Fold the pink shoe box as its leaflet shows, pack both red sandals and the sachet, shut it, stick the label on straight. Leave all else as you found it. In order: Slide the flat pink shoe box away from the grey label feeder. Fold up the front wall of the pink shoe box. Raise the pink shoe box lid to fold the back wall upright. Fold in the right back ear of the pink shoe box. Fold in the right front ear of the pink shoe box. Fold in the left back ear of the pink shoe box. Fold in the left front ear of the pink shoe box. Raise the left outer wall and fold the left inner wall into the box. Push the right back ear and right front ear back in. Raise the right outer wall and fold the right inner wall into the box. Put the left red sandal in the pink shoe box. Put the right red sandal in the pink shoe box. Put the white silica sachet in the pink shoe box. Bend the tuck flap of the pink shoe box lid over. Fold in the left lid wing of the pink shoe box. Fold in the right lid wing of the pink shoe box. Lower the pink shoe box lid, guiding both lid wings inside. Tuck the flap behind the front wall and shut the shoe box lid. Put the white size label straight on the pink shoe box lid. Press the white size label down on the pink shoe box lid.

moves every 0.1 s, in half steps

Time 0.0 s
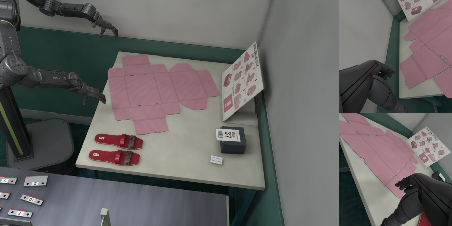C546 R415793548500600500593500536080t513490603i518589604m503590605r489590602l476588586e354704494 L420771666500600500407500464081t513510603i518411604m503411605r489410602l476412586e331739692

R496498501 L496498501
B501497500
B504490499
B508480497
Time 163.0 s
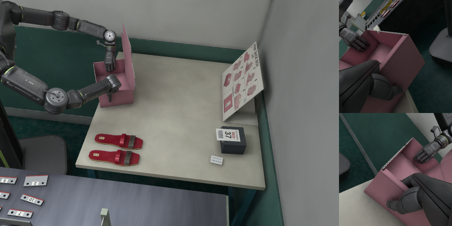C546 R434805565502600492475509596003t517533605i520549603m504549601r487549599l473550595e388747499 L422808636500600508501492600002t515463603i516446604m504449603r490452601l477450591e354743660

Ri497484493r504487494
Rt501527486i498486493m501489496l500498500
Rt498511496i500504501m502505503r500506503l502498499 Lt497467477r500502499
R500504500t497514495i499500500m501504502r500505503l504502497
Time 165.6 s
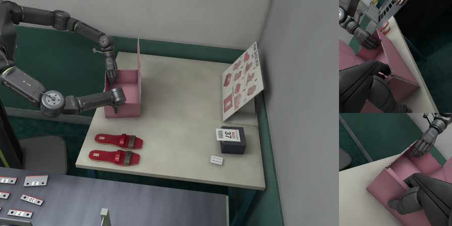C546 R445805542501600492483508598004t516536603i517552605m504552604r489551602l477550591e386745491 L429802612511599508480494598081t513505604i518410603m503411604r489416603l477416588e354742660

R512500463 Li500493497m500493498r500489498l499492496
Li500499499m500499500
Li500502502m500502502
Lt500501500i500503502
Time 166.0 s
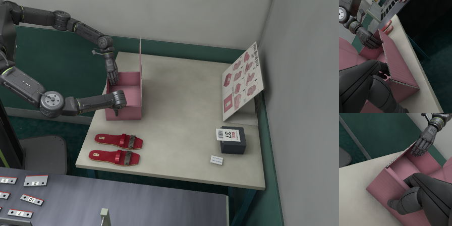C546 R446805539501600492484508598004t516536603i518552605m504552604r489551602l477550592e386744490 L430801609512599508478495597081t513512602i518406602m503408604r489409601l476411585e355742659

hold
Lm500501500
hold
Rt499519491r501497499 L496498501
L494498502
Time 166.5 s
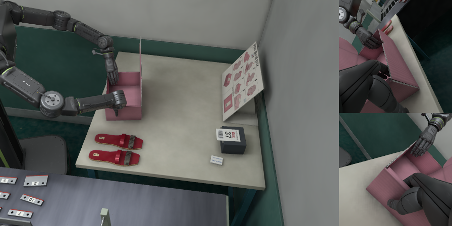C546 R446805539501600492484508598004t516536604i518552605m504552604r490551602l477550592e386744490 L429801609513599508478495597081t512512602i517411604m503409605r489409601l476411585e355743659

hold
hold
hold
Rt499515494i499490497m500496499 L498474501
R498498501t499506498i500496499m500498500r500499500 L500448500e506472511
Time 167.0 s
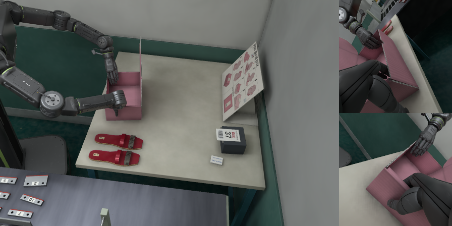C546 R446805539501600492484508598004t516535604i518552605m504552604r490551602l477550592e386744490 L429801609512599508478495597081t512512602i517411604m503409605r489409601l476411585e355742659

Rt500499500i500501500m500501500r500501500l500501500 L500426500e508462514
R497492499500502500500l500502500 L502420499500498500500e509458514
R495470498503510501500t500499500i500502500m500502500r500502500l500503500 L502426493497494503500
R494444496505520502500t500498500i500502500m500503500r500503500l500503500 L503436486493488509500
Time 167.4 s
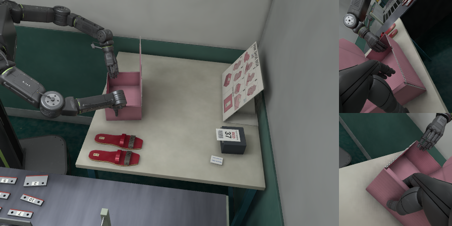C546 R446804539501600492485508599008t517533604i518554605m504554604r490553602l477552592e386744489 L430790609512599508477495597081t513512602i517411604m503409605r489409601l476411585e356736662

R494414496508530505500t499494500i500505500m500505500r500505500l500506500 L504446477490482512500
R492398495511536507500t498484500i500511500m500511501r500510500l500510500 L504456471487476516500
R489404493511538507500t497480500i500515500m500516501r500511500l500513500e485464448 L504466466488476513500
R486422490508538505500t497478500i500518500m500519501r500513500l500516500 L503476467489476511500
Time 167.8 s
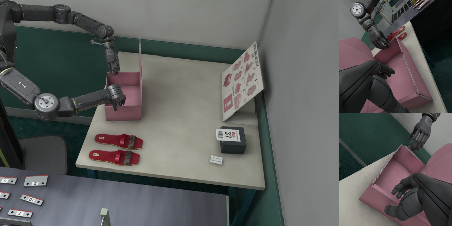C546 R445790538497600497503503600033t515519604i518565605m504565605r490563602l477563592e383740481 L431782605504600503466498594081t512512602i517411604m503409605r489409601l476411585e358734661

R481444484506542504500t498480500i500518500m500519500r500516500l500516499 L503482463492474507500
R474462478505546502500t499481500i500517499m500518500r500520500l500515497 L501488457493472503500
R470478473503550501500t500482498i500517496m500517497r500520499l500511495 L501492452494468500500
R467490470502550499500t500488498i500509497m500510497 L500494449495468498500
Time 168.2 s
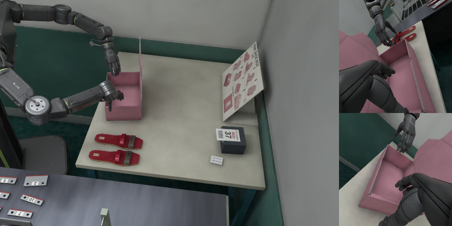C546 R442783535496600501526501596080t513494604i518589604m504589605r490586603l477581589e378736471 L431780598501600500453501588081t512512602i517411604m503409605r489409601l476411585e359733659

R465496470499550498500i500503499m500503499 L501496451497468497500
R466500472499548498500i500499501m500498501l500504498 L499496451497470497500
R467500474497548499500 L499498453497470497500e513492482
R469500473500546500500l499504498 L499498453497470497500
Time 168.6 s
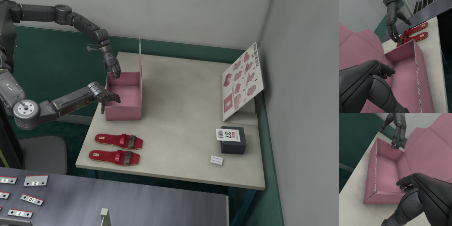C546 R437783530497600501551501586080t513488603i518592603m504591604r490592602l478585587e370732463 L432780590502600498439503579081t513512602i517411604m503409605r489408601l476411585e360732657

R469500473500546500500l499505497 L499498453497470497500
R469500473499546498500 L499498453497472497500
R467500474497546499500 L499498453496472495500
R467500474497546499500 L499498453496470495500
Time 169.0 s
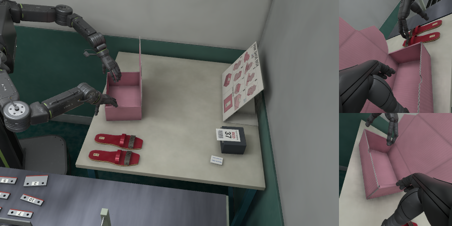C546 R433783525498600501571501570080t513488603i518591603m504591604r490592602l477588585e364729457 L432780583504600497427505568081t512512602i517411604m503409605r489408601l476411585e362732654

R467500474499548498500 L499498453496470495500
R469500473499548498500 L499498453497470497500
R469500473499548498500 L499498453497470497500
R469500473499546498500 L499498453497470497500
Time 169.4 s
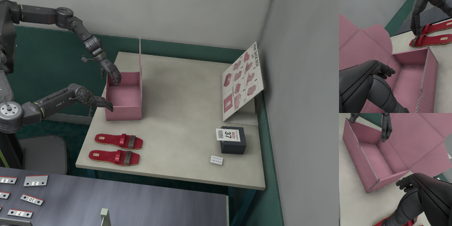C546 R428784521499600501587501550080t513488603i518591603m504591604r490592602l477588585e359726453 L433780575506600497417507555081t512512602i517411604m503409605r489408601l476411585e364733649

R469500473499546498500 L499498453497472497500
R469500473499546498500 L499498453499472496500
R469500473497548499500 L500498455499472496500e513506450
R471500475497546499500 L500498455499472496500e513502450
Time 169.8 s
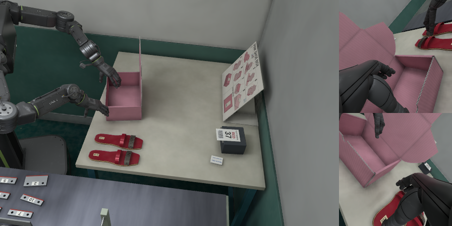C546 R423784516500600501596500527080t513488603i518591603m504591604r490592602l477588585e356724451 L433779568508600497409509541081t513512602i517411604m503409605r489408601l476411585e366735642

R478500481500534500500 L499498468497480497500
R486500490500518500500 L497498482499488498500
hold
R496498501
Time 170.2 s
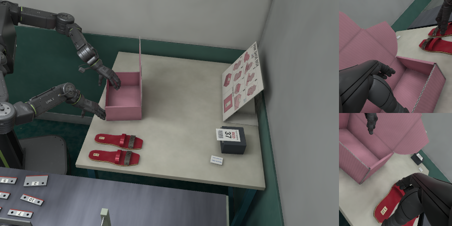C546 R421784514500600501599500513080t513488603i518591603m504591604r490592602l477588585e354724450 L433779563510599497406510533081t513512602i517411604m503409605r489408601l476411585e367735637

hold
hold
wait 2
R494498500
hold
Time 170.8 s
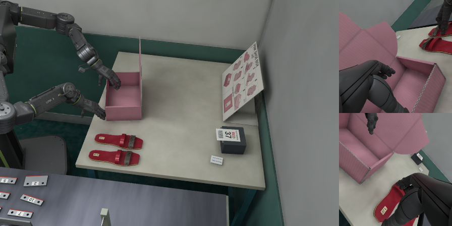C546 R421784514500600500599500513080t513488603i518591603m504591604r490592602l477588585e354723450 L433779563510599497406510533081t513512602i517411604m503409605r489408601l476411585e367735637

hold
hold
R496498501
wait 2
B502497498
B508488490
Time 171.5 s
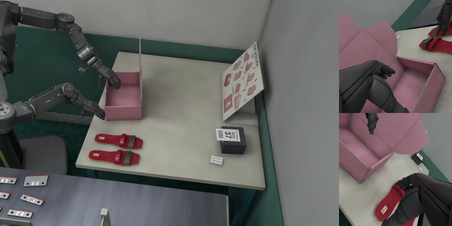C546 R420784514500600500599500513080t513488603i518591603m504591604r490592602l477588585e354723450 L434779563510599497406510533081t513512602i517411604m503409605r489408601l476411585e367735637

B517475480
L502502495500500500500 B525463470
L507504491 B531454463
B534449459
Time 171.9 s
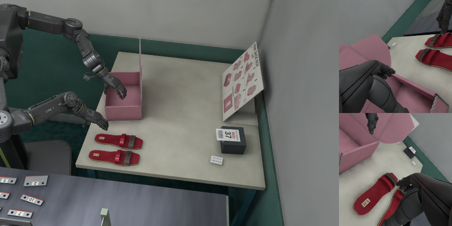C546 R428784494500600500600500505080t513488603i518591603m504591604r490592602l477588585e357723435 L445779542510599496409511540081t513512602i517411604m503409605r489408601l476411585e384735620

B534450460
B530455464
B524464471
B516476481
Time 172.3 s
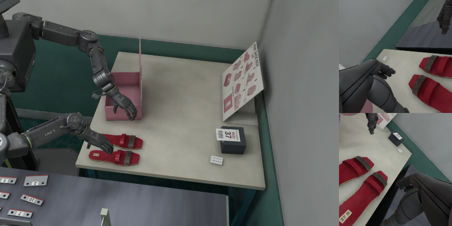C546 R437785463500600501600500495080t513488603i518591603m504591604r490592602l477588585e360723413 L459780510509599495414510549081t513512602i517411604m503409605r489408601l476411585e406735596

B507489491
hold
hold
hold
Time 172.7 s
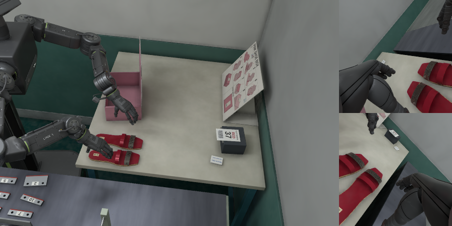C546 R437784460500600500600500493080t513488603i518591603m504591604r490592602l477588585e360723410 L459779506509599494414511551081t513512602i517411604m503409605r489408601l476411585e409735592

hold
hold
hold
hold
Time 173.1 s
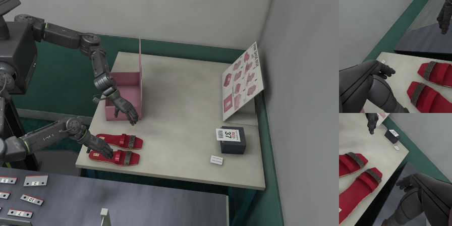C546 R437784459500600501600500493080t513488603i518591603m504591604r490592602l477588585e360723410 L460780505509599495414510551081t513512602i517411604m503409605r489408601l476411585e409735591

hold
L500522496501486504500
L505546485503470507500
L509566479504458511500
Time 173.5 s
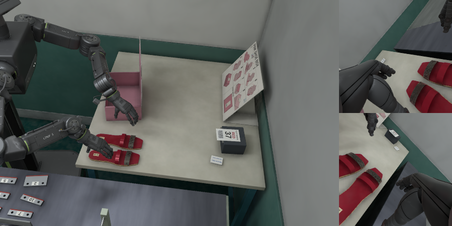C546 R437784460500600500600500493080t513488603i518591603m504591604r490592602l477588585e360723410 L460782505508600496412509546081t513512602i517411604m503409605r489408601l476411585e409736589

L510572477504452511500
L511574479504450511500
L509570479504452509500
L506552487502464506500
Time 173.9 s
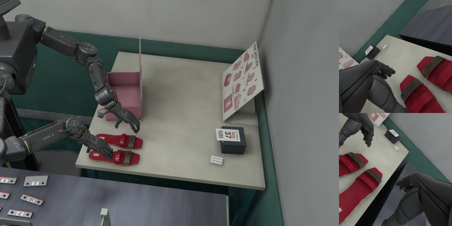C546 R437784460500600500600500493080t513488603i518591603m504591604r490592602l477588585e360723410 L462794501502600499402502522081t513512602i517411604m503409605r489408601l476411585e406741576

hold
hold
hold
L499498503500500500500
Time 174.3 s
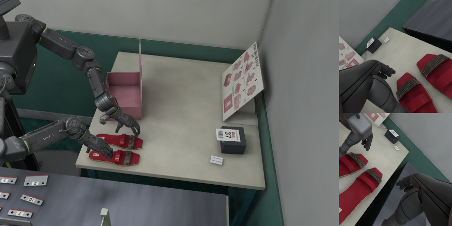C546 R437784460500600500600500493080t513488603i518591603m504591604r490592602l477588585e360723410 L463797500500600500401500513081t513512602i517411604m503409605r489408601l476411585e404742571

hold
hold
L498524501
L499552503
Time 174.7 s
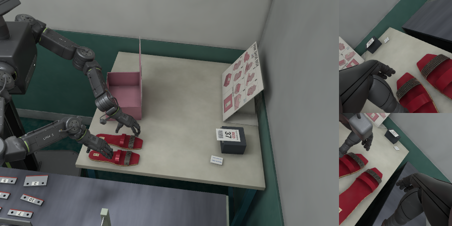C546 R437784460500600500600500493080t513488603i518591603m504591604r490592602l477588585e360723410 L463798500500600500401500513081t513512602i517411604m503409605r489408601l476411585e404742571

L497576503
L497580503
L496558501
L497532503
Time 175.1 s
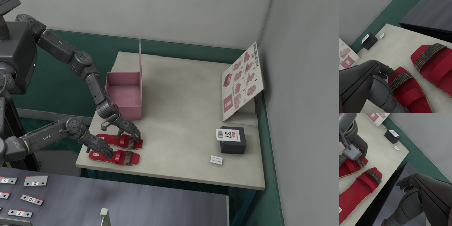C546 R437784460500600500600500493080t513488603i518591603m504591604r490592602l477588585e360723410 L463810500500600500401500513081t513512602i517411604m503409605r489408601l476411585e400747567

hold
L497502503
hold
hold
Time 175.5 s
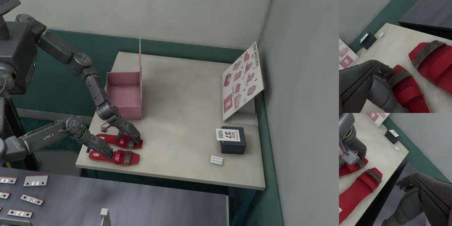C546 R437784460500600500600500493080t513488603i518591603m504591604r490592602l477588585e360723410 L463811500500600500401500513081t513512602i517411604m503409605r489408601l476411585e400748566

Lt500495502i500506501m500506501r500506501l500505503
Lt500489502i500511501m500511501r500511501l501509505
Lt500489501i500511500m500511500r500512500l501509505
Lt500491501m500512500r500511500l501510504
